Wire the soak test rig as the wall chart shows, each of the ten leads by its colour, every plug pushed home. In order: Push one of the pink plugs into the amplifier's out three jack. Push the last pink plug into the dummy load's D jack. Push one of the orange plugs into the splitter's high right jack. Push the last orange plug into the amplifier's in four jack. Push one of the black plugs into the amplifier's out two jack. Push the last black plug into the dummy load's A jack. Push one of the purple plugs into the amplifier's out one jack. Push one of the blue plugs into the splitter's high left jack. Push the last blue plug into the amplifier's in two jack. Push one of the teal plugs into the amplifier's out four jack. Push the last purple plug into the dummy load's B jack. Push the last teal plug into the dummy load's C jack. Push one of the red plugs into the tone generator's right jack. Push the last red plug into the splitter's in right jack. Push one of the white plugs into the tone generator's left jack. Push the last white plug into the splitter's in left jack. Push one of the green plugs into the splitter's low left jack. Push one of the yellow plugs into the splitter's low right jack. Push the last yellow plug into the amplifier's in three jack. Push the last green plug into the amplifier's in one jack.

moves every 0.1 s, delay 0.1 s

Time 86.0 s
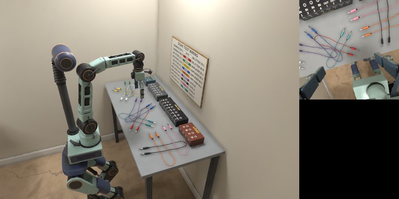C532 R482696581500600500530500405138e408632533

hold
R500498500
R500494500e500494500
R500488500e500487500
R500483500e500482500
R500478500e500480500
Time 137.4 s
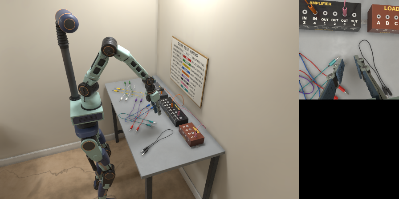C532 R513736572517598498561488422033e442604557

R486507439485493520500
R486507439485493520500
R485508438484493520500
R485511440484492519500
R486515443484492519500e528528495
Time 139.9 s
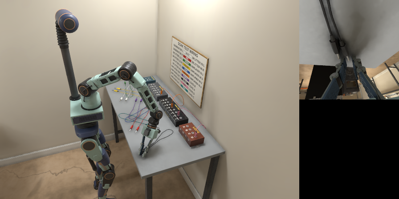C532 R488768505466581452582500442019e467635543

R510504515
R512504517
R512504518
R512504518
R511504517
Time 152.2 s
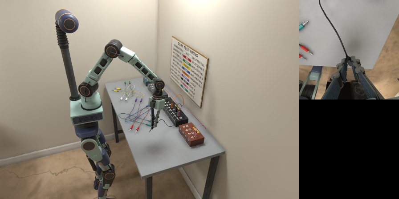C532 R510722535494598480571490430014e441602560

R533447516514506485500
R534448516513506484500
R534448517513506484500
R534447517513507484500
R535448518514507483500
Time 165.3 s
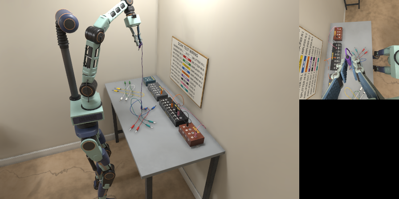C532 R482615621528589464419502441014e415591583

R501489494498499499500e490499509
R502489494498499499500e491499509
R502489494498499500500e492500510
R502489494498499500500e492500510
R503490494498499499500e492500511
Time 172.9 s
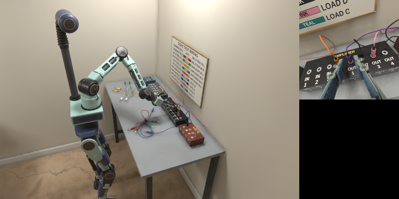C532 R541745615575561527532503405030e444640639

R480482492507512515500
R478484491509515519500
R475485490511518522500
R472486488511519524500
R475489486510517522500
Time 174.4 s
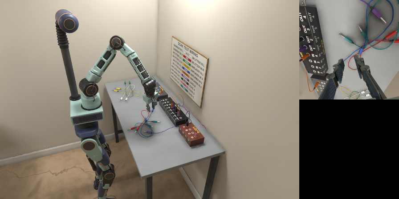C532 R502739593501593538420524445033e447610601

R484521486511517521500
R490521491509514517500
R495521495506510512500e525528492
R498521498503506507500
R500514499
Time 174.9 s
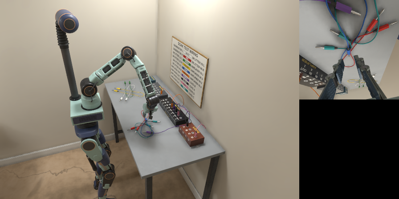C532 R495752588485582555404501472033e467628593

hold
R500500500500500500500
hold
R500501501499500500496
R497507507495503499500
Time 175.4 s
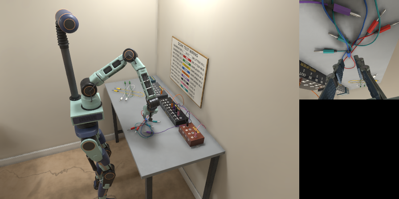C532 R495753588484582555404500473033e468629593

R495513514490506497500
R494517517486508496500
R495518515486508497500
R496519512491506498500
R498519509
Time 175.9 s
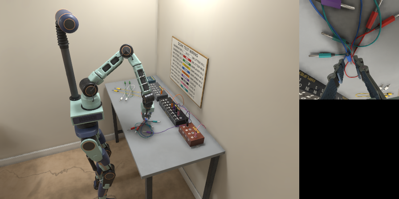C532 R493762595494592539401500485029e461627606

R499512505
hold
hold
R500500500499500500471
hold
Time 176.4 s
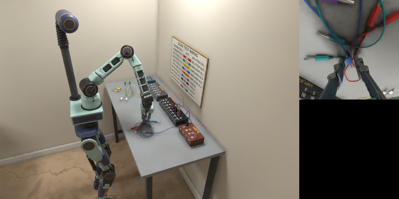C532 R493765596495592538401500485027e462628607

R500500500500500500500
hold
hold
hold
hold
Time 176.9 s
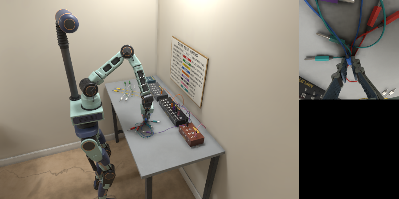C532 R493765596495592538401500485014e462628607

hold
R500485500e492491503
R500468500e482479502
R500453499e473469498
R501445497e467466496
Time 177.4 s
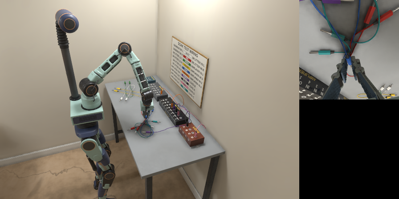C532 R493753596495592538401501486014e455620607

R502442496497499500500
R503444496492498498500
R503445496486497496500
R503446496482496495500e445475510
R504445495479496494500e445481512
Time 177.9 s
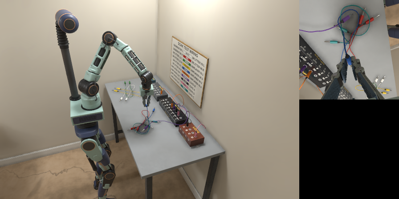C532 R494722594500598520402504481014e428602608

R504446495478496494500e449488512
R505446495478496494500e454495514
R505446495477496494500e460502520
R504446495477497493500e465507525
R504446495478497493500e469512528
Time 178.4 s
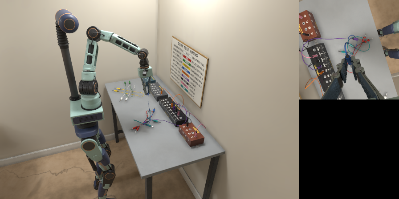C532 R496693591512597480404506472014e404600616

R503445496478496494500
R503445497477496494500
R502445498477496493500
R502446499477496493500
R501445499477496493500
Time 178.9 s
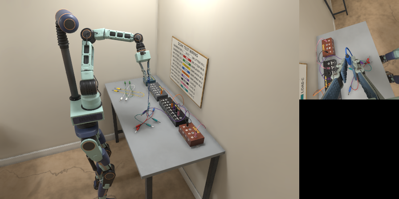C532 R497663589526580446407505463014e391608630

R501446499477497493500
R500449500479497493500
R500451500481497494500
R500447500486498496500
R501443500491499497500
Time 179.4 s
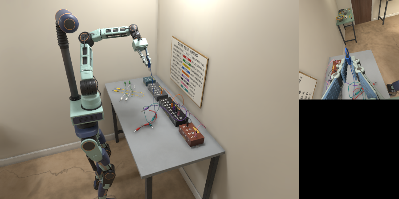C532 R497634589537553424410500456014e386616638

R501441499
R500438499
R500438499
R500439500
R496443504
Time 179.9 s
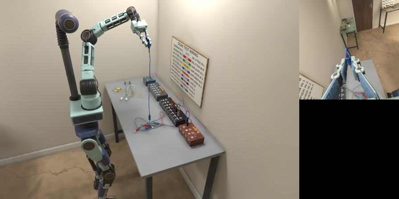C532 R497600589538551422410500456014e396609630

R491451508
R486467512
R485481515
R490492510
hold
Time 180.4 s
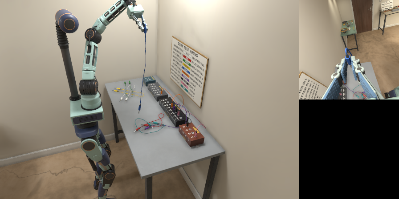C532 R491584595538550422410500456014e402606627

hold
hold
R500500501
hold
hold
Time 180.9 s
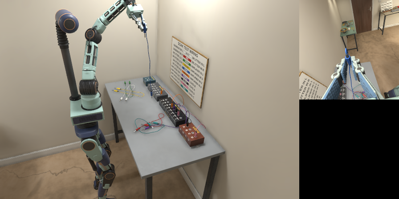C532 R491584595538550422410500456014e402606627

hold
hold
hold
hold
hold
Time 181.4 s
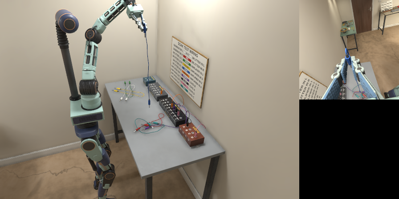C532 R491584595538550422410500456014e402606627

hold
hold
hold
hold
hold
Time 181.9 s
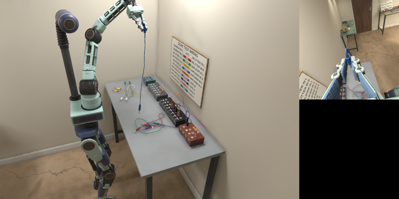C532 R491584595538550422410500456014e402606627

hold
hold
hold
hold
hold
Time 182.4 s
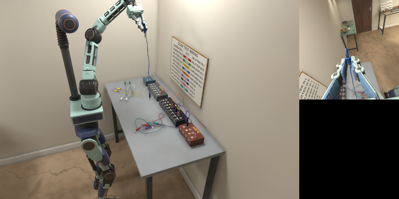C532 R491584595538550422410500456014e402606627

hold
hold
hold
hold
hold
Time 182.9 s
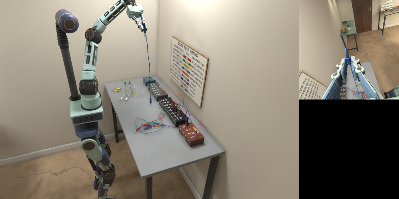C532 R491584595538550422410500456014e402606627

hold
hold
hold
hold
hold
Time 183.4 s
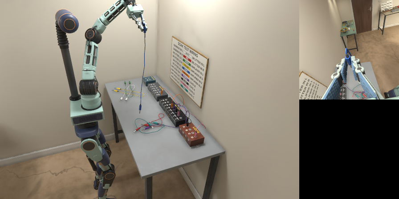C532 R491584595538550422410500456014e402606627

hold
hold
hold
hold
hold
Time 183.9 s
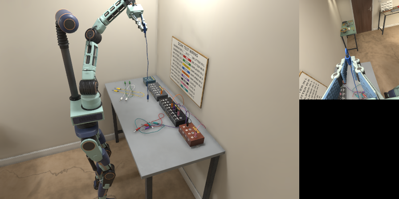C532 R491584595538550422410500456014e402606627

hold
hold
hold
hold
hold
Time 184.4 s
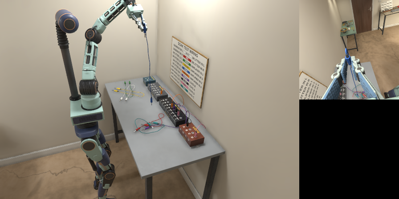C532 R491584595538550422410500456014e402606627

hold
hold
hold
hold
hold
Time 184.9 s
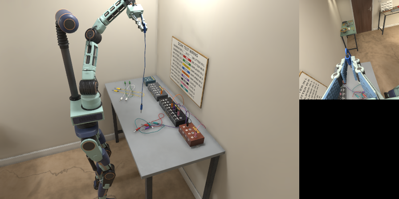C532 R491584595538550422410500456014e402606627

hold
hold
hold
hold
hold
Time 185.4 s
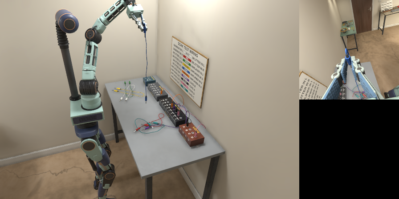C532 R491584595538550422410500456014e402606627

hold
hold
hold
hold
hold
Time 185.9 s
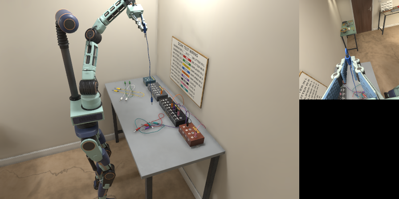C532 R491584595538550422410500456014e402606627

hold
hold
R498501502
R488505511
R477511521
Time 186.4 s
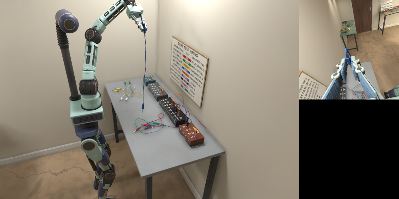C532 R489585597538550422410500456014e400607628

R468521529
R464532532
R463538534
R464540535
R468543536
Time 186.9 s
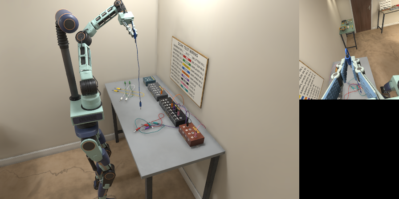C532 R470602615539549422410501456014e378616636

R473546536
R483549536
R493552535
R503554533
R512553532
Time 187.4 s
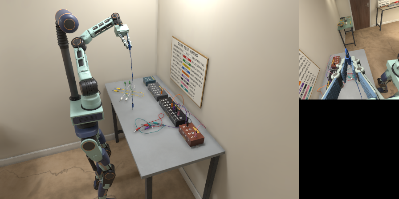C532 R463630634538549422410500457014e369630645

R520552530
R526551528
R528551527
R529550527501498500500
R527548525501496500500
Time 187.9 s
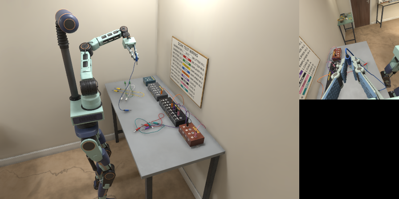C532 R475656648537549421410500457014e377641654

R524544523501492501500
R522541521501485501500
R520538519501478501500
R519539520502474501500e467507495
R519540520502473501500
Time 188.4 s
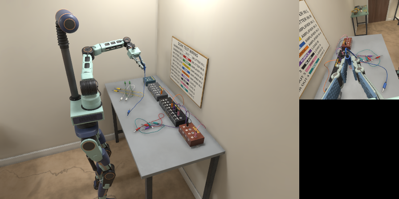C532 R488679659554551433423498436014e378650658

R521542521501472501500
R522541521501472501500
R522541521501472501500
R522540521501472501500
R523539522501471501500
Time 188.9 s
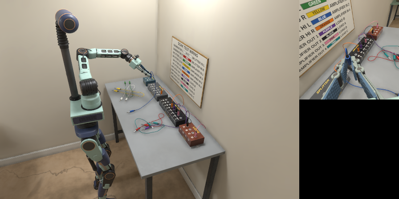C532 R500703670578553468463498407014e367652655

R524539523501471502500
R525537525501472502500
R525534528501472502500
R523530528501474501500
R521528526501476501500
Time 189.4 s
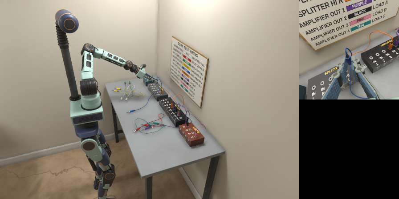C532 R516726684582555513516498401014e385641655

R516528522501482501500
R511529516501489501500
R505526509
R501521503
R499511501
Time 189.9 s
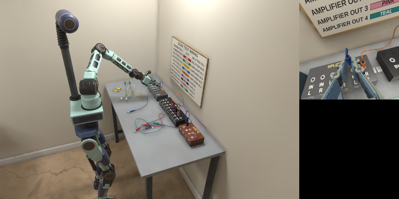C532 R521741691578556527534499406014e401644657

R500503501500499500500
hold
hold
R498485499
R495470497
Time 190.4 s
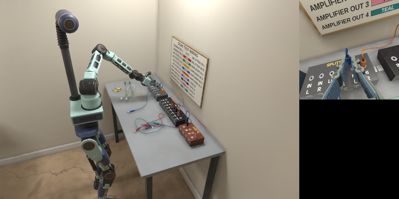C532 R521740691578556528534499406014e401643656

R488464495
R486472495
R500499500
R515526505
R515535505
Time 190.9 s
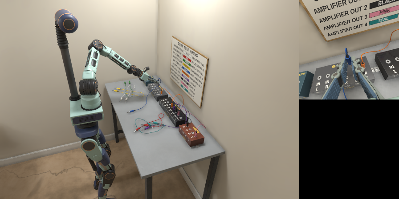C532 R519734690578557528534499406014e399638654

R505529502501500500500
R499515500
hold
hold
R500500500
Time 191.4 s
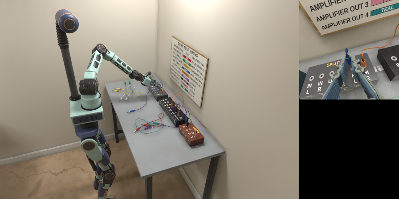C532 R521742691578556528534500406014e402644657

hold
R501503500
R502506500499500500500
R501509500
R500511500
R500507500
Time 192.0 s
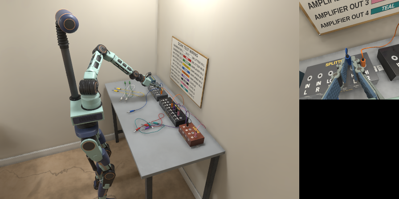C532 R521745691578556528534499406014e402647658

hold
hold
hold
hold
R499508501
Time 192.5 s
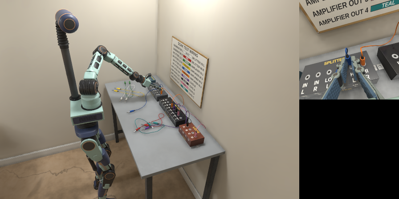C532 R521746691578557528534499406013e402648658

R499516501
R499520501
R499521501
R499523501
R500520501
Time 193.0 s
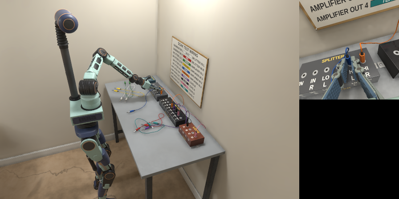C532 R521752691579555528534499406012e402655660

hold
hold
R500508501
R500503501498500503517e503494498
R500501501e502496499
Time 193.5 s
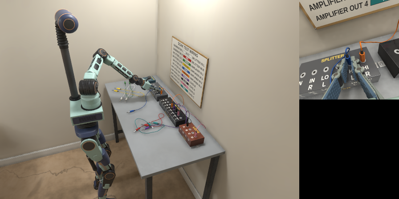C532 R521753691578556528534499406016e401655660

Re503497499
hold
R498498499
R489490496
R479480492500499501500
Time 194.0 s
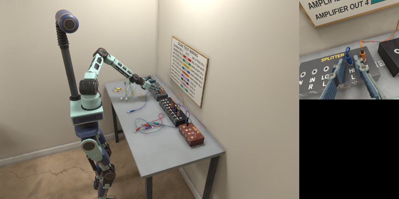C532 R519751690578557527534499406029e400652660

R475475489498499506500
R474476487494500512504
R474478483492500517500
R472480479491499521500
R473483475490499522500
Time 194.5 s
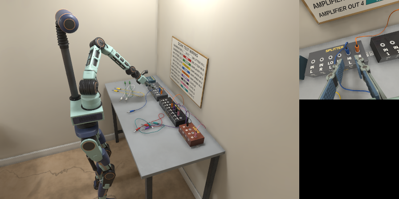C532 R504739682561576522536498407033e405622643

R475487473490499522500
R476493472490498523500
R477497470490498523500
R479501468491499523500
R479505468490499523500
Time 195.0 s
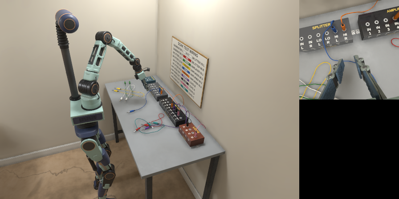C532 R491735666526596507539497408033e424607620

R480507468490499523500
R480508469491499523500
R481508468491499523500
R481510468490499523500
R482513470490499523500
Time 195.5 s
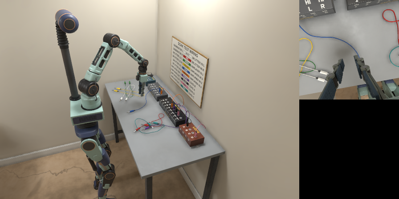C532 R480739649484598490542498409033e438612617

R482516471490499523500
R486521474491499522500
R489525479492499519500
R493527488494499513500
R497525495497499508500
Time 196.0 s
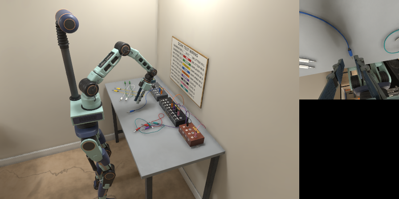C532 R473751637451584476544500410033e454630621

R499516499499500503500
hold
R500500500
R500500500500500500500
hold
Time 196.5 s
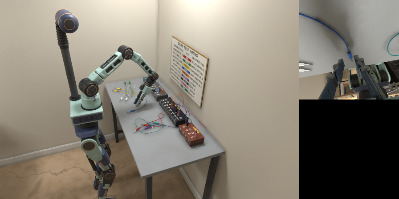C532 R473755637448582475544500410033e457634622

R499501499
R491507495
R483514490
R482521490
R486525493
